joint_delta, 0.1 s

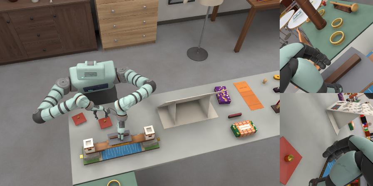R joints 112 59 -50 123 114 -80 22, 485 3 121, 31 5 -95, 0 100 5, 47, tips 13 10 105, 18 69 105, 3 69 105. L joints 132 59 -74 83 -121 93 -152, 681 89 179, -6 -15 -99, -100 7 5, 42, tips 13 -13 104, 18 -66 105, 4 -69 105. Torso joints 42. Base. Camera 1390 35 1445, -61 16 -78, 25 97 0

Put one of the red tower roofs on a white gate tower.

R484467483520487502474501t500500500i500500500m500499500 L514511516499506502516506t500504500i500497500m499498501 B500500500
